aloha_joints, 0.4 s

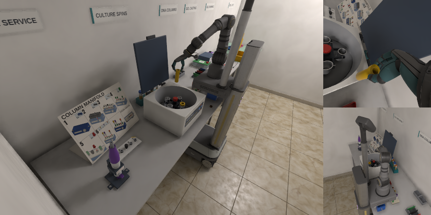R joints -98 -5 -25 122 -39 37 61, 230 368 1062, 0 0 -100, 80 60 0, 29, tips 13 18 104, 17 59 105, 4 60 105. Torso joints 579. Base. Camera -283 1313 1517, 44 -66 -60, -81 -59 5
[-1.703, -0.079, -0.430, 2.122, -0.672, 0.647, 1.073, 0.35, 0.013, 0.018, 0.104, 0.017, 0.059, 0.105, 0.004, 0.060, 0.105, 0.579, 0.000, 0.000, 0.000]

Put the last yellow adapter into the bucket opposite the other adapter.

[-1.665, 0.237, -0.365, 1.784, -0.425, 0.617, 0.859, 0.17, 0.012, 0.034, 0.100, 0.017, 0.050, 0.103, 0.004, 0.052, 0.102, 0.579, 0.000, 0.000, 0.000]
